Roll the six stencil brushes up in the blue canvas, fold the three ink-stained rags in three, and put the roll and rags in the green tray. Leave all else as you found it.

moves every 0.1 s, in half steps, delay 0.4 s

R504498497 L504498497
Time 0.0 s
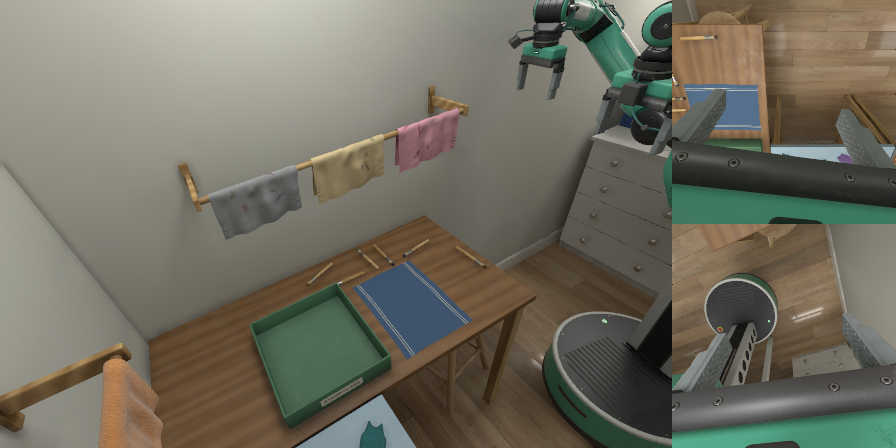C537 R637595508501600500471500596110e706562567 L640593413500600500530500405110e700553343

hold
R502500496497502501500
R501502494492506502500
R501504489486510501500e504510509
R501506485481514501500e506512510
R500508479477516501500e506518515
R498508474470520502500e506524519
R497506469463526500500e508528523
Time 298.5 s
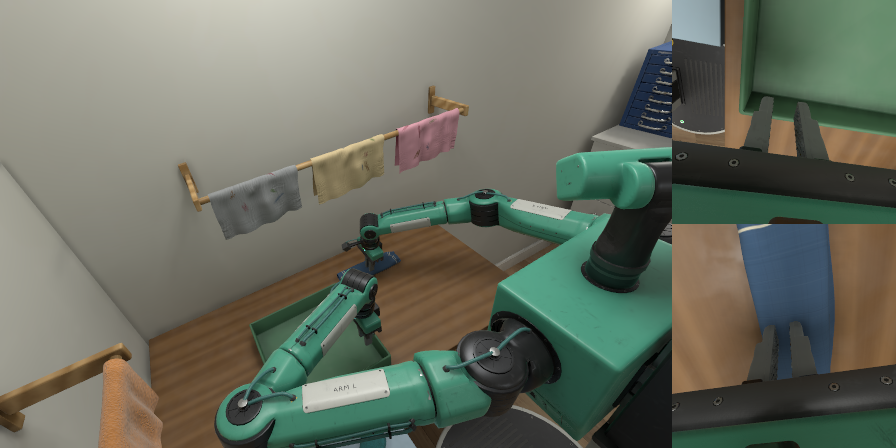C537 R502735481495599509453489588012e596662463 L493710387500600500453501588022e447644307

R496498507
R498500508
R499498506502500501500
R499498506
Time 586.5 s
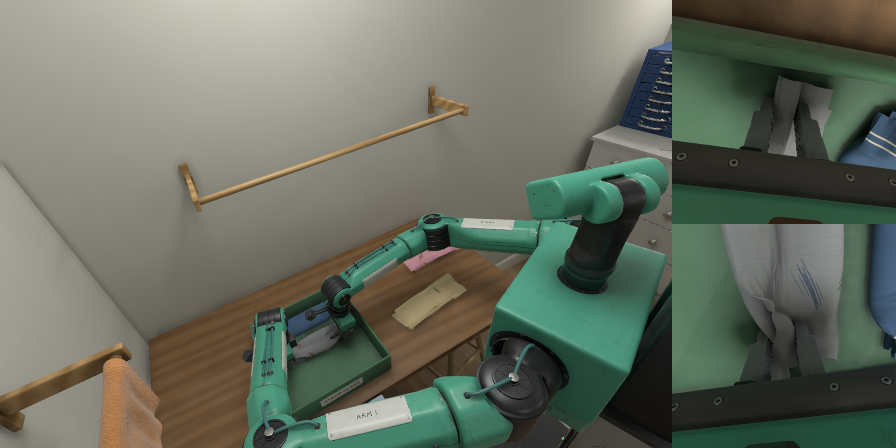C537 R475739412498600503453496588018e556677457 L430739389498600503454496589017e455658301

R500504509500500500493 L497504505500500500493
R501504507500500500495 L498504504
R502504505500500500495
R501504503500500500495
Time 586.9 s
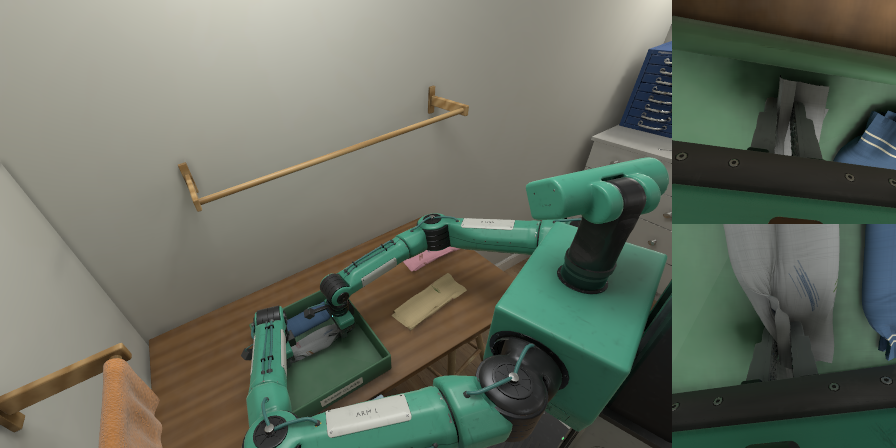C537 R474739413498600502453497588011e556677457 L430739390499600503454497589008e455658302

hold
hold
hold
hold
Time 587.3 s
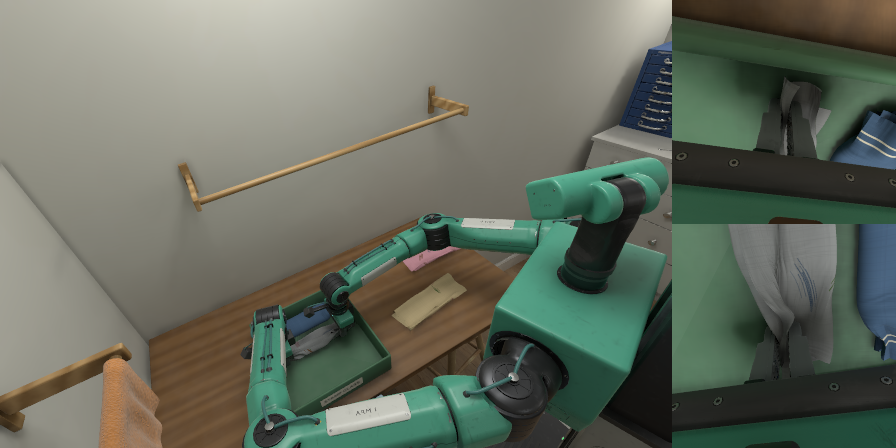C537 R474739414498600502453497588010e556677458 L429739390499600503454497589007e455658303

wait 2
R504504502
R504502502 L502502501
L502500501
R504500502
R504498502 L503498499
R502496501 L503494499
R502492501 L502492501499500502490
R502488501 L502486501
R504482502 L502482501
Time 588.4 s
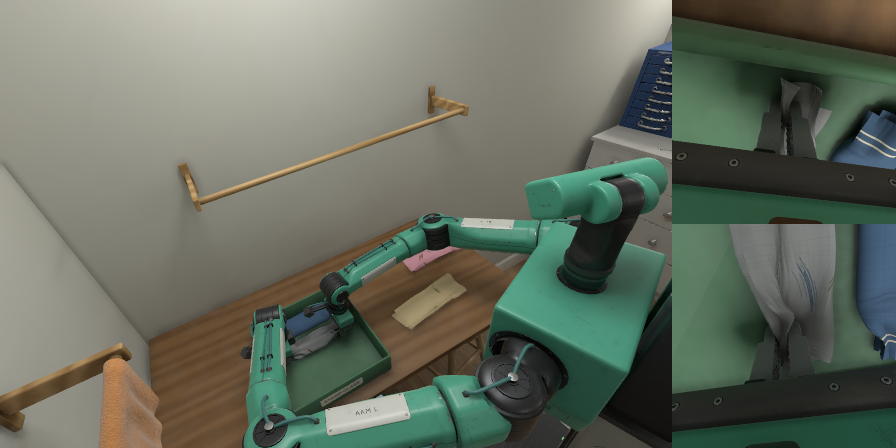C537 R474739414498600502453497588009e556677458 L429739390499600503454497589006e455658303

R504480500 L502478501
R502478501 L502478501
R502476501 L502478501
R502476501 L502476501
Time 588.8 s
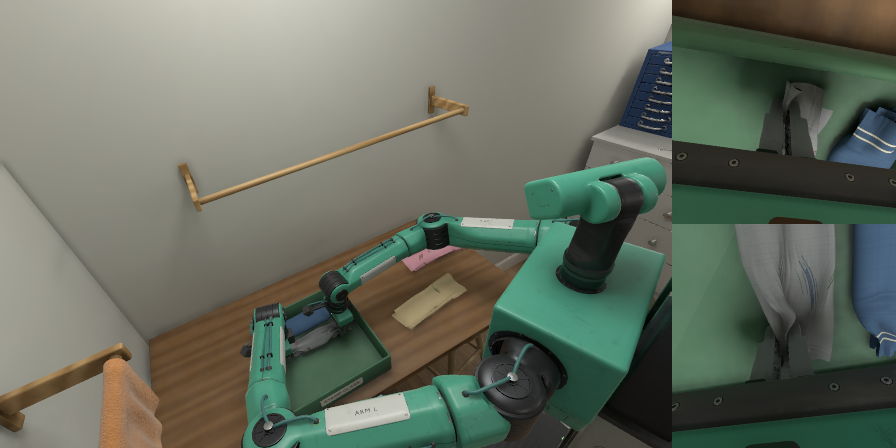C537 R474737414498600502453497588009e556676458 L429737391498600502454497589004e455658303

R501476503 L502474501
R501476503 L502474501
R504474502 L502474501
R504470502 L502472501
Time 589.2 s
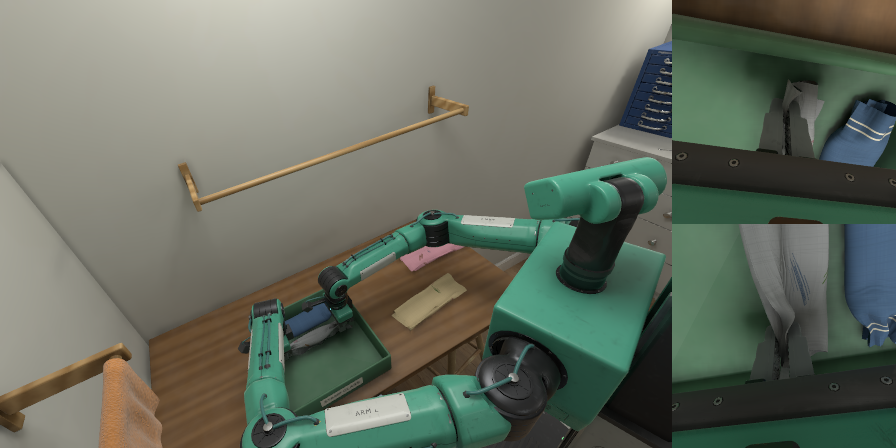C537 R474733414498600502453497588009e556674459 L429732391498600502454497589004e455656302

R501468503 L501468503
R501470503 L501468503
R502470501 L501468503e500488504
R502470501 L501470503e500488504
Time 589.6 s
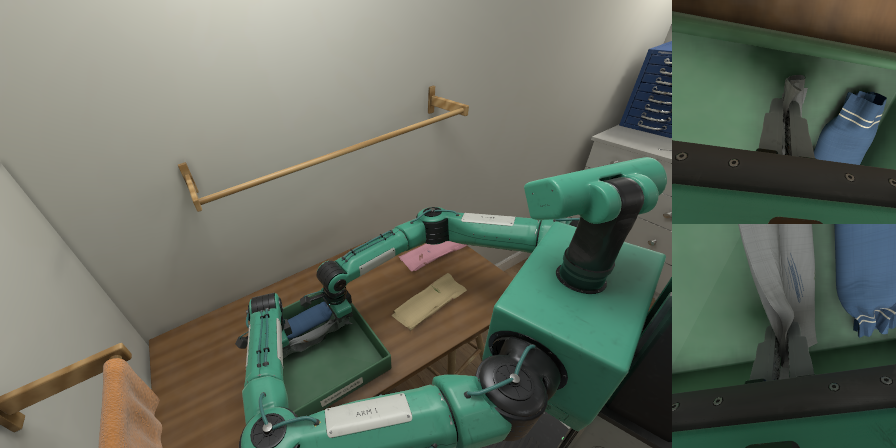C537 R474728415498600502453497588009e556671459 L429727391498600502454497589004e455655302

R502470501 L502470501e500490504
R503470504 L502470501e500492504
R503470504 L501470503e500488509
R504474502 L503472504e500490509
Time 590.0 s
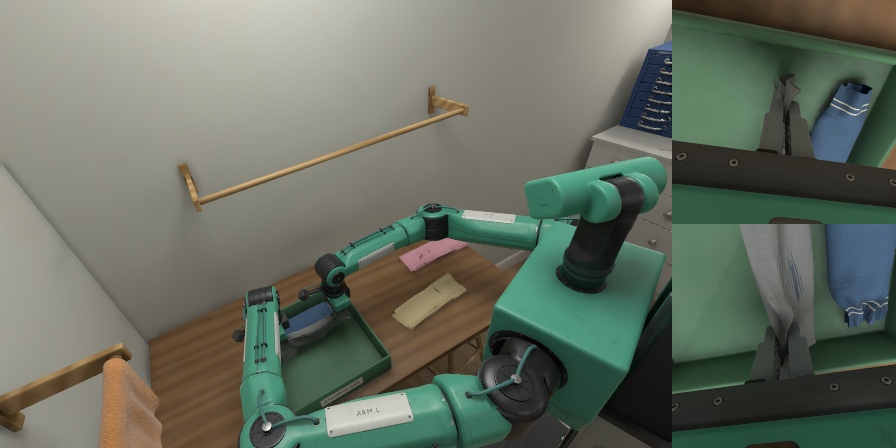C537 R473721415498600502453497588009e556668459 L428720392498600503454497589004e455652302

R502480501 L504478502
R502484501 L502486501
hold
L503496499
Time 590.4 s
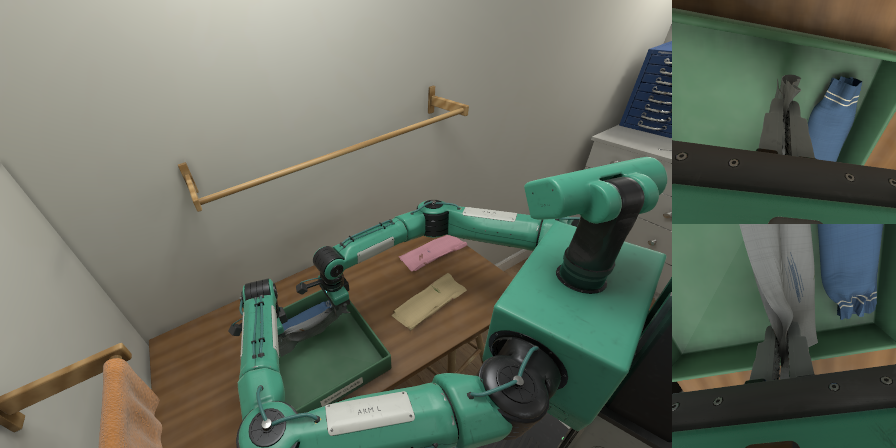C537 R473715416498600502453497588009e556665460 L428714392498600502454497589004e455650302

hold
hold
hold
hold
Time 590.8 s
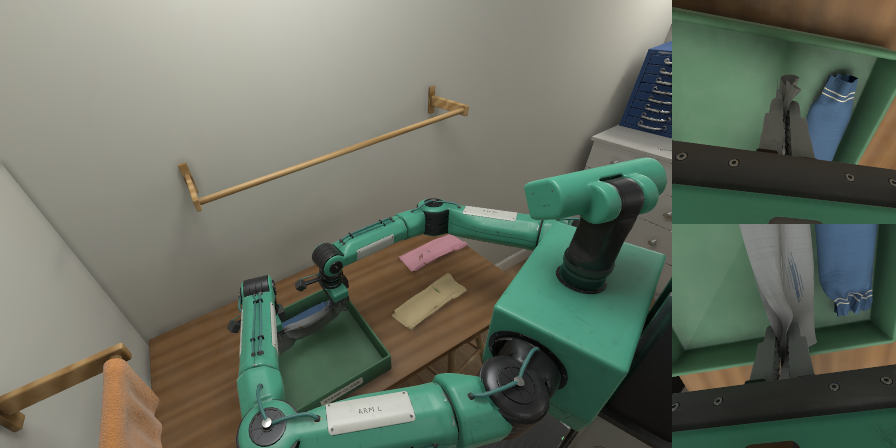C537 R473713416498600502453497588009e556663460 L428712392498600502454497589004e455649302

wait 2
R500498504502500501500 L501498507502500501500
R496498511505500503500 L497498514504500502500
R490498522507500504500e496486495 L490498522507500504500
R488498530509500505500 L486498529511498506500
R485498535511500506500 L486500534511498506500
R484500537512502507500 L484500537512500507500
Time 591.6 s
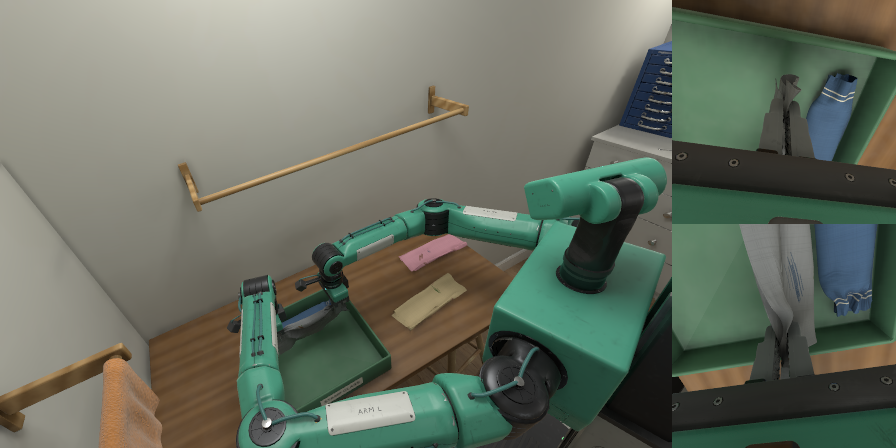C537 R473713417498600503453497588009e556663460 L428712393498600503454496589004e455649302

R483500536512502507500 L482498538512500507500
R483498536512500507500 L483498536512500507500
R484498534514500508500 L485500535512500507500
R486502534514500508500 L487500532514500508500
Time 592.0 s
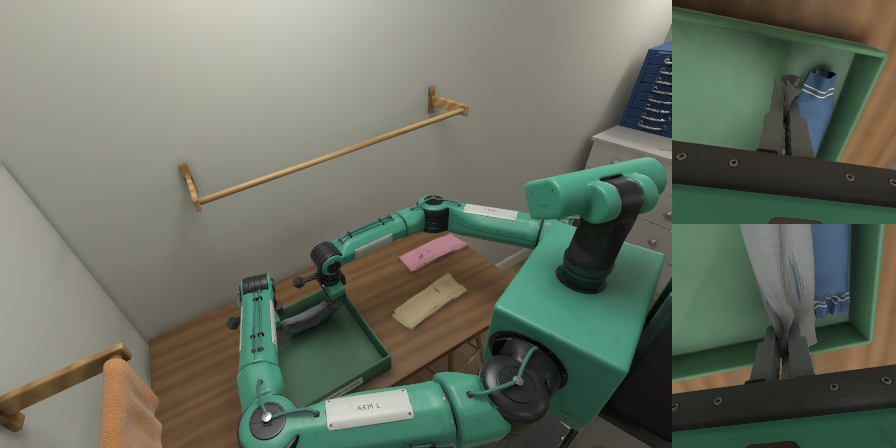C537 R469713424494599511453488588009e556660460 L424713400494599510453488588004e455650306

R490506526512500507500 L491504525514500508500
R493512517512500507500 L493512517514500508500e500510496
R499516506514500508500 L498516508514500508500e500506491
R503518499512500507500 L502518501512500507500e501510485
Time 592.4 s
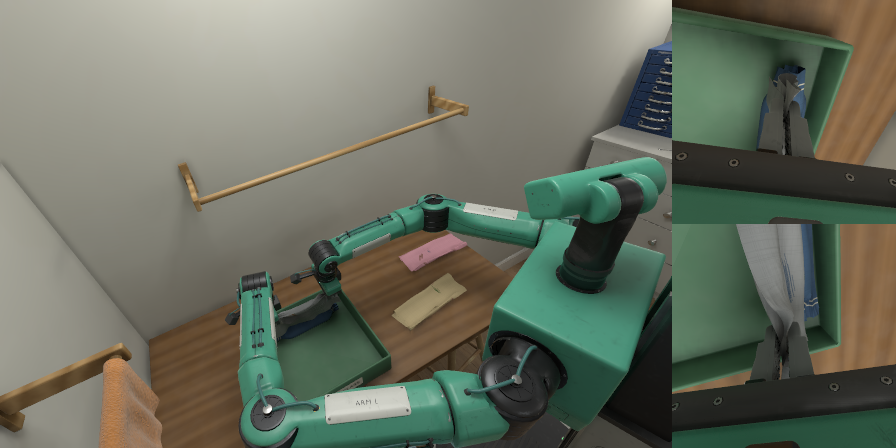C537 R465713431490598519455478586009e555659459 L420713407490598518454479586004e454651309

R507516492509500505500 L507514492509500505500
R511514488505500503500 L511512488505500503500
R513510484e499500497 L511510483
R513508480 L513510480
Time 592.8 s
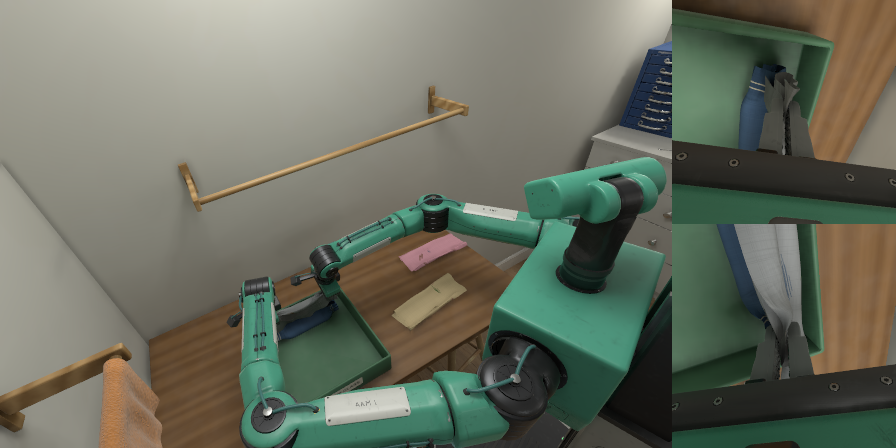C537 R463717435484594530456466583009e555660459 L418716411484594530456466583004e455653306

R514508478 L514508478
R514510478 L514508478
R513510480 L513508480
R513510480 L513508480
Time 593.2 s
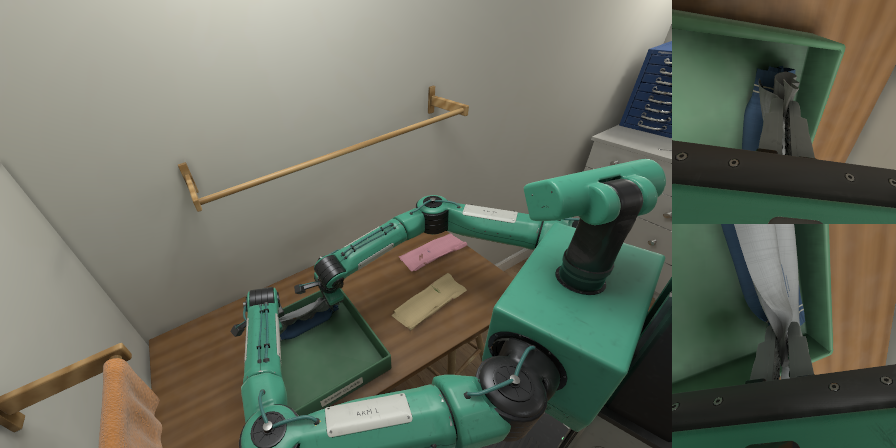C537 R464720432482593534457462582009e555660459 L420720408482593533456463582004e455655301

R514508478 L513508480
R513508480 L513508480
R513508480 L514508478
R514508478498500499500 L514508478498500499500
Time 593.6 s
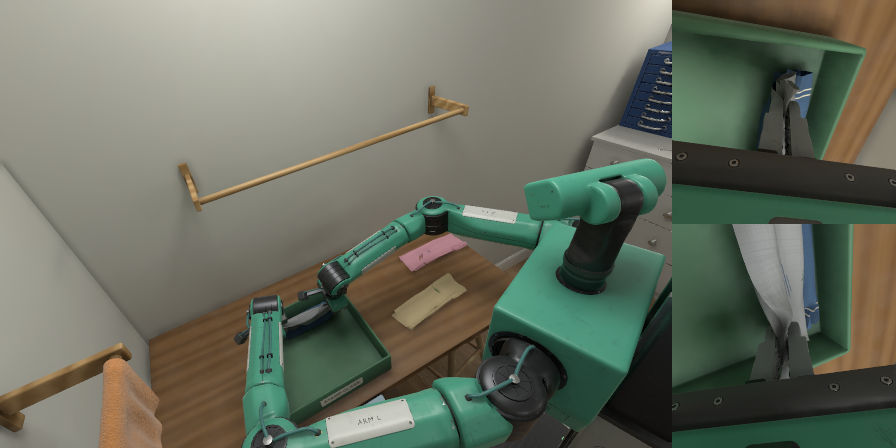C537 R467723427483593533457462582009e555662459 L422722404482593533456463582004e456656296

R514508478496500498500 L514508478496500498500
R516508479495500497500 L514508478495500497500
R516508479495500497500 L514508478495500497500
R514508478495500497500 L514508478495500497500
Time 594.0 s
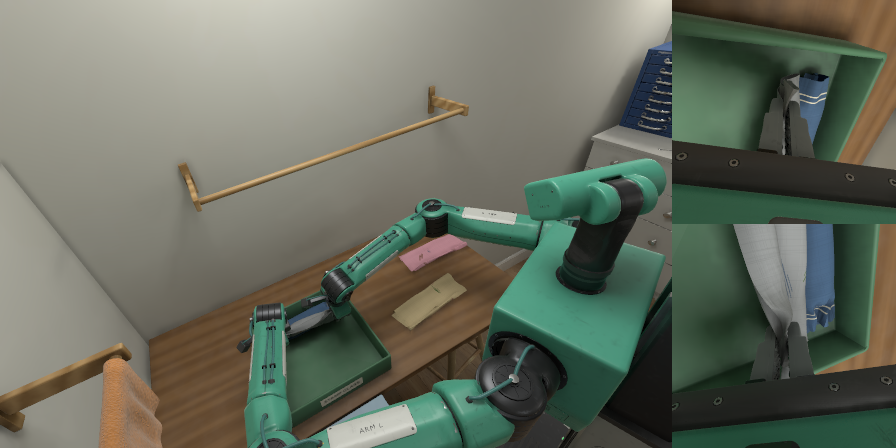C537 R469725423483593533457462582009e555663458 L425724400482593533456463582004e457657293

R514508478493500496500 L512508477495500497500
R514508478493500496500 L512508477495500497500
R514510478492500498500 L514508478493500496500
R515510476492500498500e497510494 L516508479491502495500
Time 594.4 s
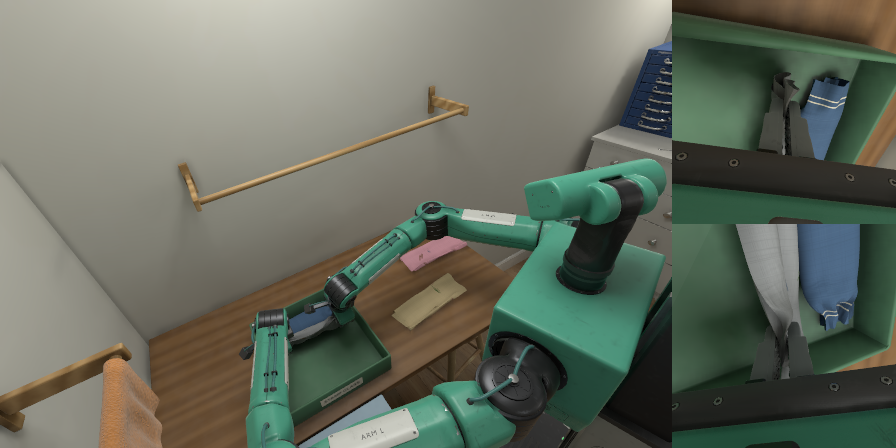C537 R472727418484594530456466583009e555665458 L427727395484594530455466583004e458657290

R514508478489500494500e498508495 L516508479489502494500
R514508478486500492500 L515508476488500493500
R514508478484500491500 L512508477483500493500
R513508480484500491500 L511506479481500492500
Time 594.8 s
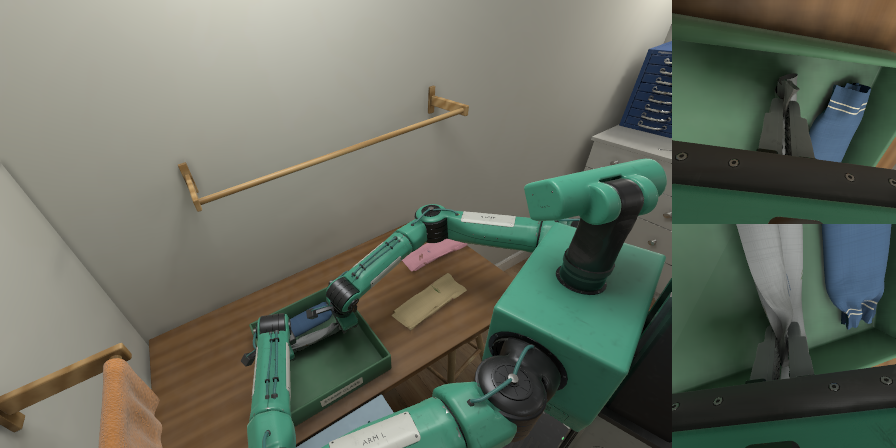C537 R475730412487596525455472585009e555668457 L430729389487596525455472585004e459657287

R512508482484500491500 L513506480484500491500
R512506482483500493500 L512506482484500491500
R510502485487500495500 L510504485488500493500
R509502491493500496500 L508500490492500498500
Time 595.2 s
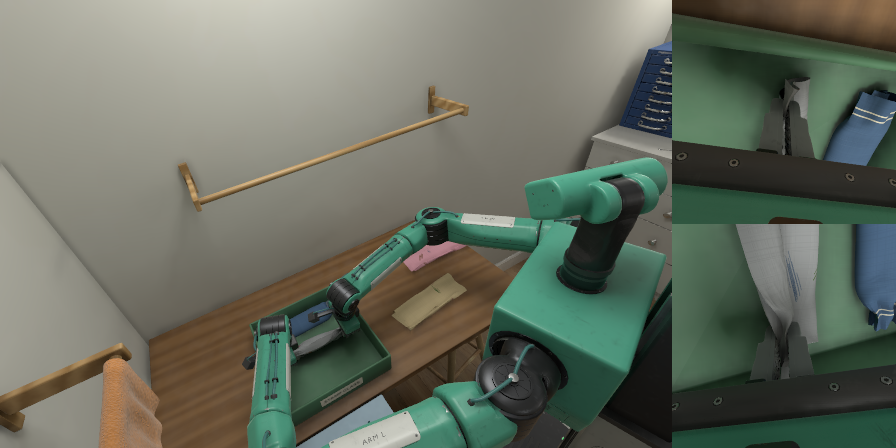C537 R477732407493599514454484587009e555672457 L433731384493599514454484587004e458657288

hold
L503498499498500499500
hold
hold
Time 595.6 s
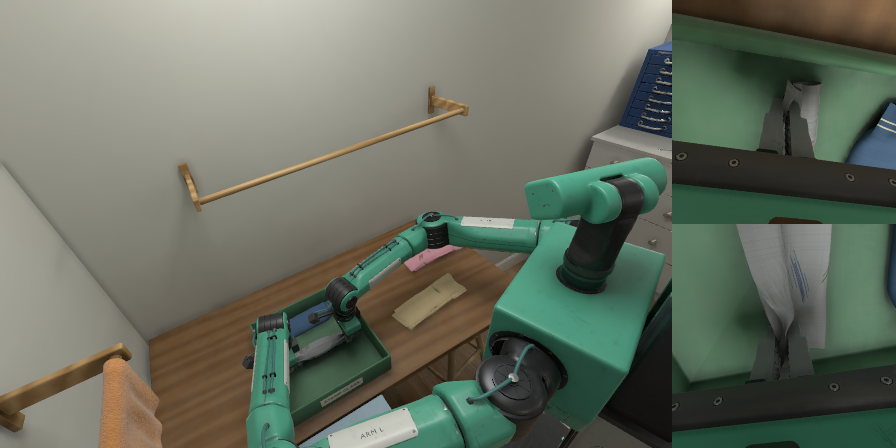C537 R479733404497600504453495588009e556674457 L434733381498600505453495588004e458657290

R503500499 L504498500
R503502499498500499500 L504500500
R503504499 L503504499
R504506497498500499500 L504508497498500499500
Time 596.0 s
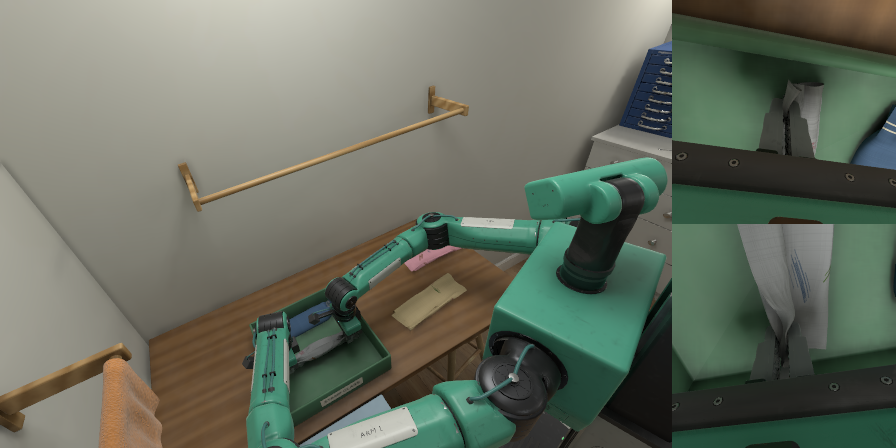C537 R479734404498600504453496588009e556675457 L435733380499600503453497588004e458657291

R504508497498500499500 L504508497e499498511
R504510497497500501500 L504508497498500499500
R505510498496500500500 L504508497497500501500
R505508498 L504508497497500501500
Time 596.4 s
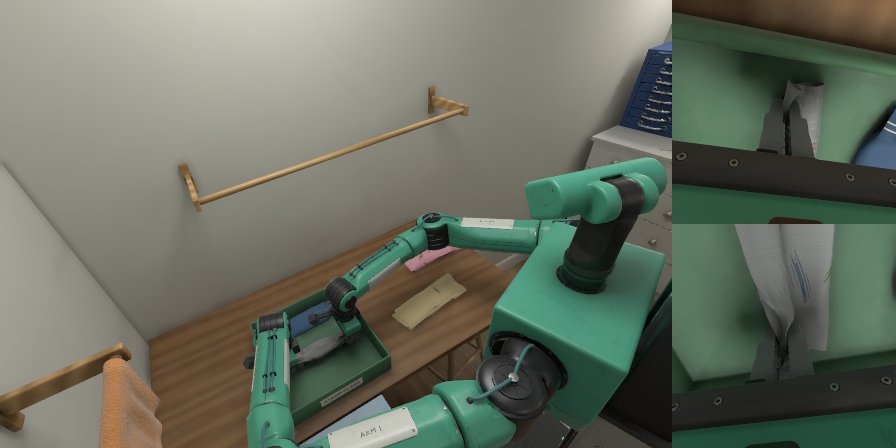C537 R479734404499600503453497588009e556675457 L435734380499600503453497588004e458657291

R503504499 L503506499498500499500
R501502498
hold
L503498499
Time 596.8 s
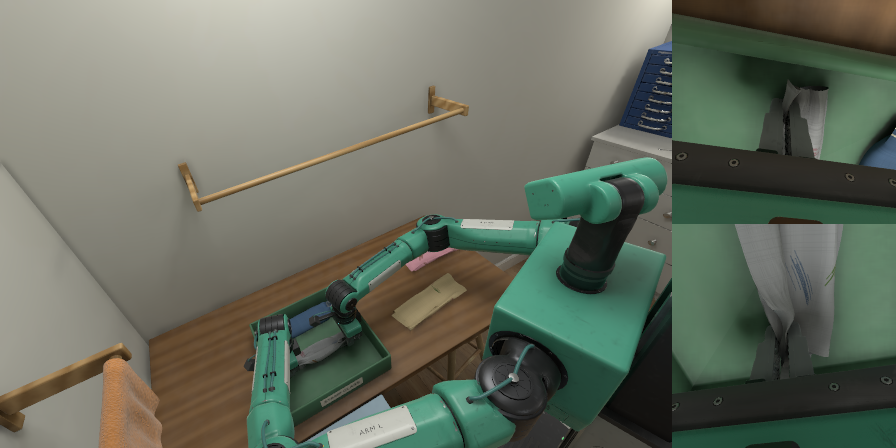C537 R480737403500600500453500588009e556678457 L435736380499600501453499588004e457657292

hold
hold
R502500501498500499500 L503498499
L503500499498500499500
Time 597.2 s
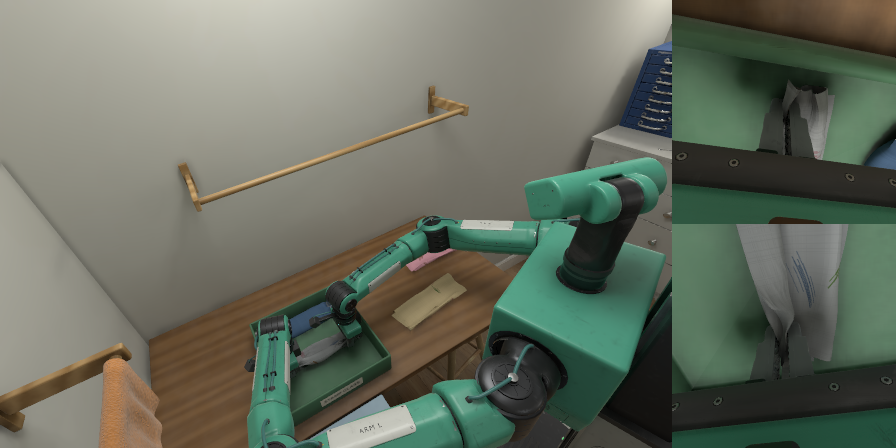C537 R480738403500600500453500588009e556678457 L435737379500600501453499588004e457657292

R503500499
R504500500 L503500499
R504500500 L503500499
R503500499 L503500499
R502502501500500500510 L502500501500500500510
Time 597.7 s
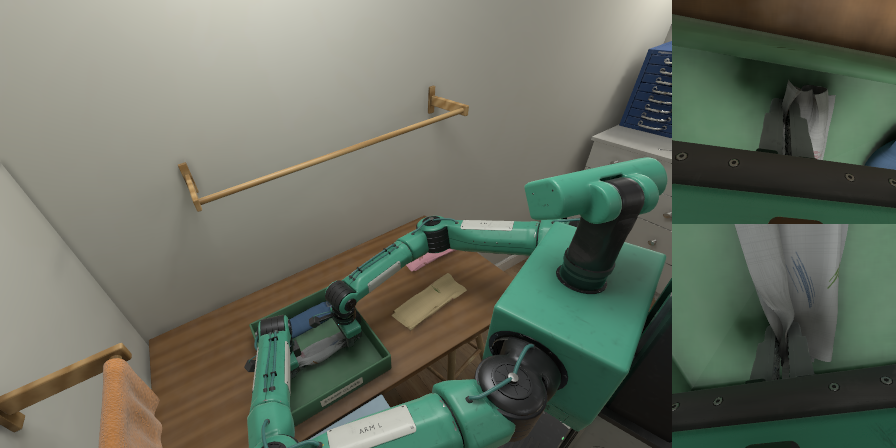C537 R480738403500600499453501588009e556678457 L435738379500600500453500588004e457658292

R500502504 L500500504500500500507
R499500506 L499498506500500500503
R499498506500500500497 L499494506
R499498506500500500504 L499494506499500502507
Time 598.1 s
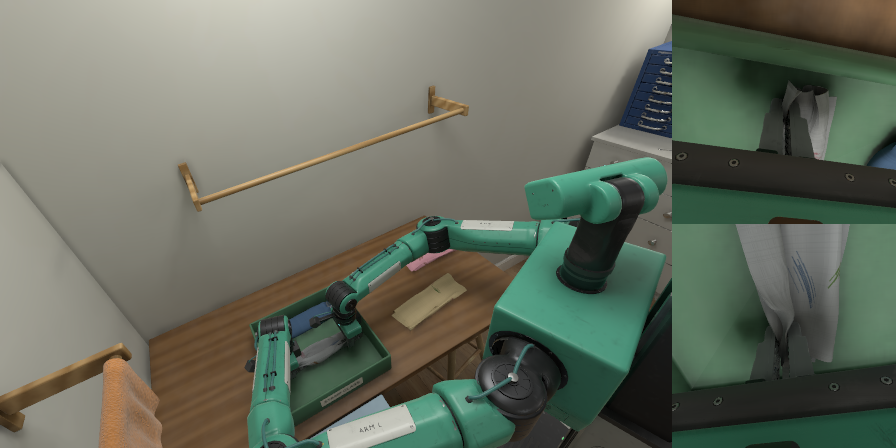C537 R480738403500600499453501588009e556679457 L435738379500600500453500588004e457658292

R499498506 L499496506
R499498506500500500511 L499498506500500500506
R501498507 L499498506
R500498504500500500506 L501496507500500500507
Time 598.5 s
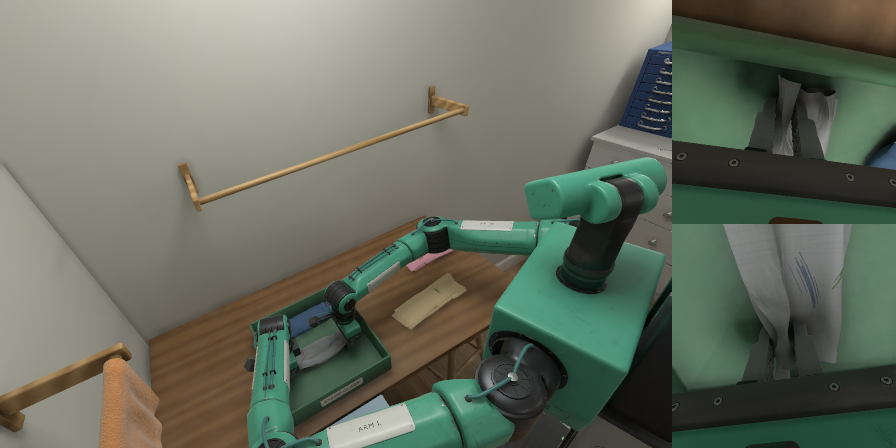C537 R479739404500600500453501588019e556679457 L435738380500600500453500588016e457658293

R499498506 L501496507
R499498506500500500507 L499498506500500500506
R499498506 L499498506
R499498506501500503507 L499496506500500500507
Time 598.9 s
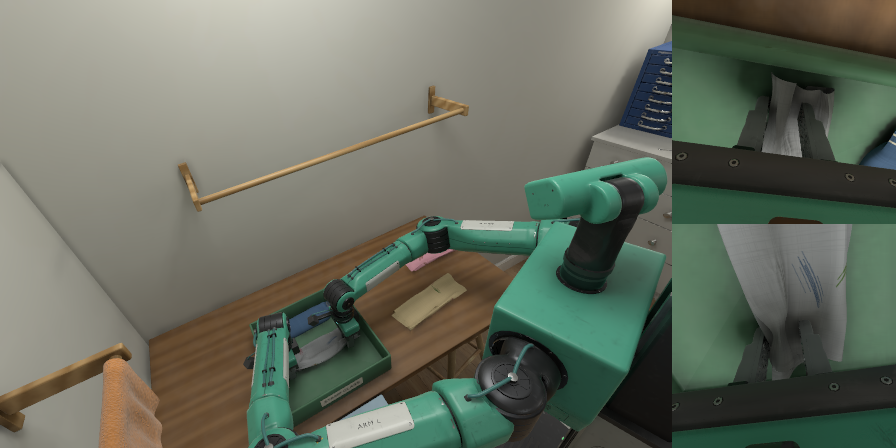C537 R479739405501600500453501588030e556679457 L434738382500600500453500588029e456658295

R499498506 L499496506
R501498507500500500506 L499498506499500502506
R500498504 L499498506
R500498504500500500506 L499498506502500501507
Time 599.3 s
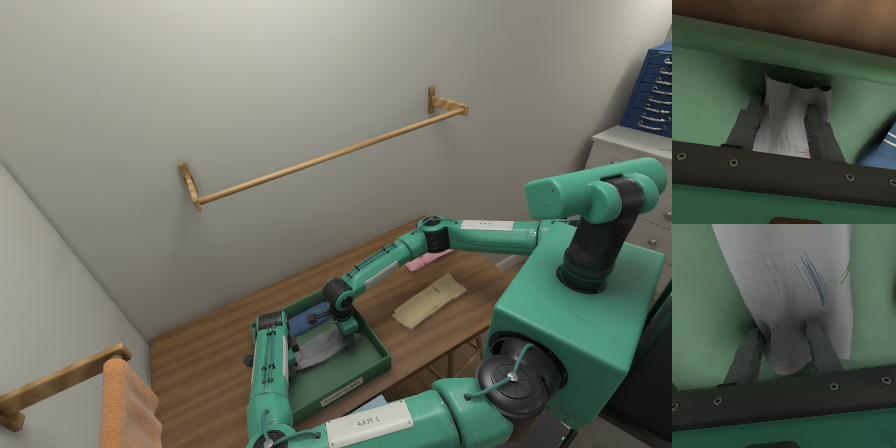C537 R478739407501600500453501588043e556679457 L433738383500600500453501588042e456658297

R499498506 L499498506
R501496507 L501496503
R501492503
R503492499 L502496501
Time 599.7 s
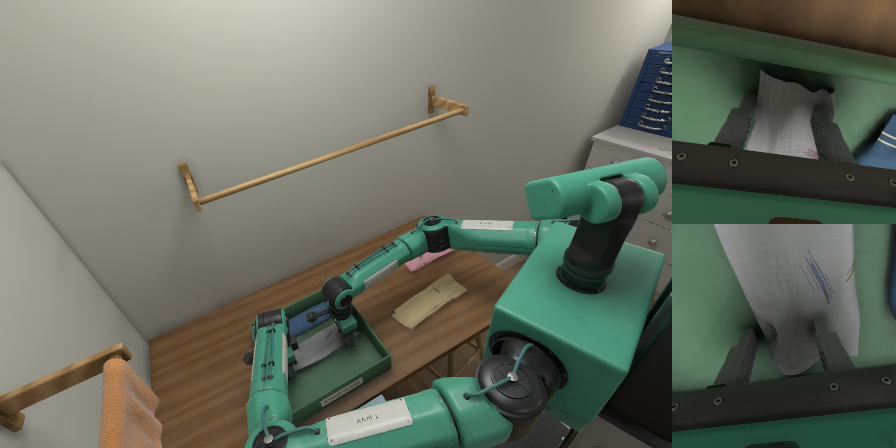C537 R477739408500600500453500588062e556678457 L432738385500600499453501588062e456658298

hold
hold
hold
R502496501 L503494499
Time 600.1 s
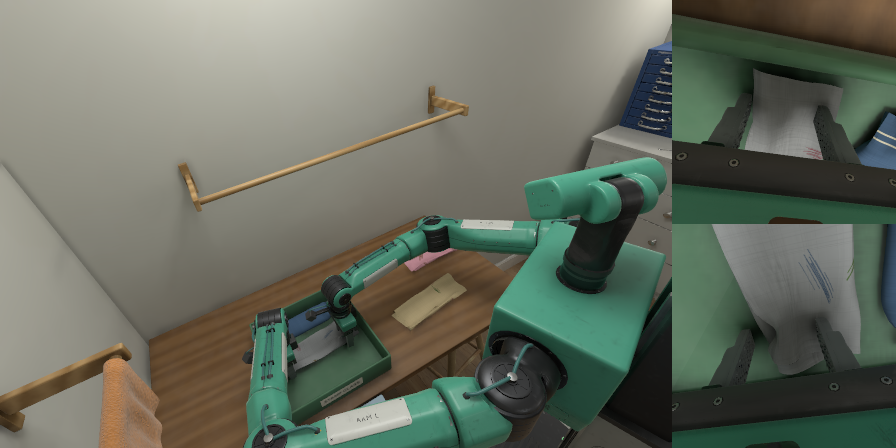C537 R477738409500600500453500588061e556678457 L432738385500600500453500588062e456658299

R502492501 L503492499
R503488499 L503488499
R503484499 L503484499
R504480500 L502478501
R504474500 L502474501
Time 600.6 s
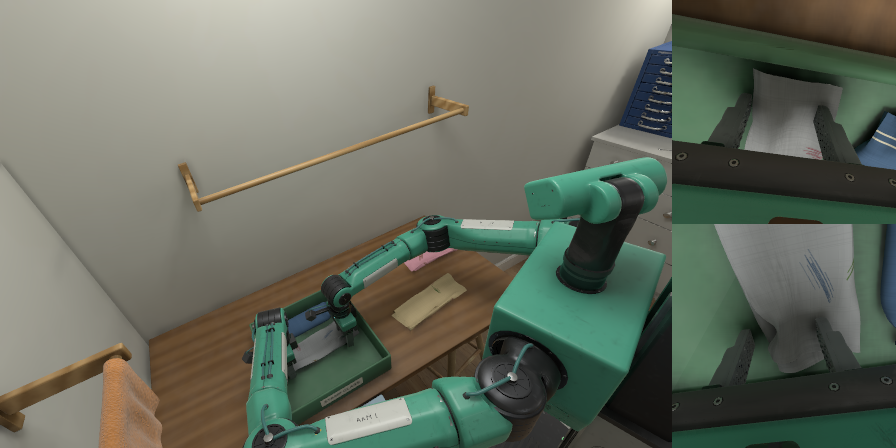C537 R477738409500600500453500589061e556678457 L432737385500600500453500588062e456658299

R503468499 L503468499
R503464499 L504464497
R503462499 L504460500
R503460499 L504458502
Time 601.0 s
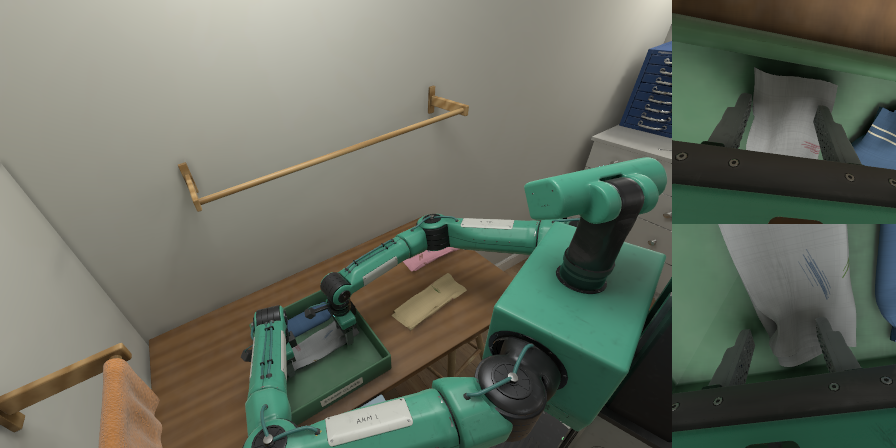C537 R477734409500600500453500589061e556676458 L432734386500600500453500588062e456657298

R503460499 L502460501
R503464499 L503464499
R504472500 L503472499
R503480499 L503482499e500488504
